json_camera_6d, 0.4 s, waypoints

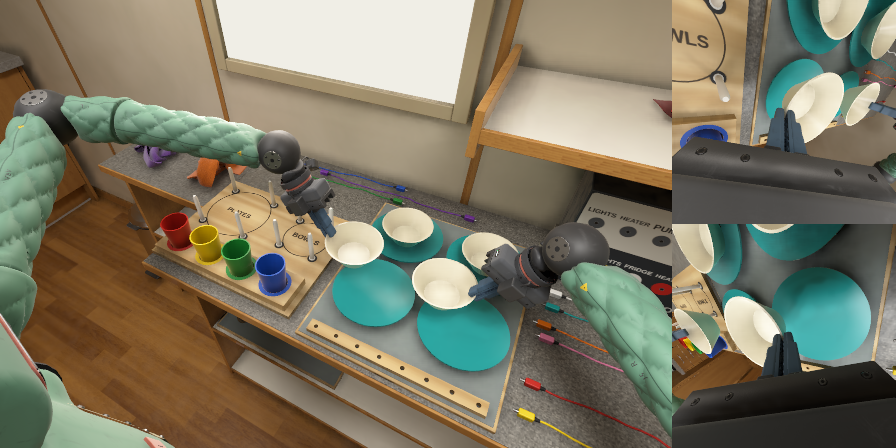R 277 135 760, -43 45 78, 76 65 5, 3. L -16 16 876, 48 78 40, 73 -11 -67, 3. Base. Camera 765, -3 -72 -69
{"right": {"position": [0.277, 0.135, 0.760], "rotation": [0.487, -0.613, 0.622, 0.758, 0.650, 0.047], "gripper": 0.003}, "left": {"position": [-0.016, 0.016, 0.876], "rotation": [0.486, -0.614, 0.622, 0.730, -0.106, -0.675], "gripper": 0.003}, "base": [0.000, 0.000, 0.000]}

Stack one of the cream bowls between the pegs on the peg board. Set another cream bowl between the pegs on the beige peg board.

{"right": {"position": [0.176, 0.062, 0.832], "rotation": [0.486, -0.614, 0.621, 0.757, 0.651, 0.052], "gripper": 0.000}, "left": {"position": [-0.111, -0.070, 0.939], "rotation": [0.485, -0.615, 0.622, 0.729, -0.108, -0.676], "gripper": 0.000}, "base": [0.000, 0.000, 0.000]}
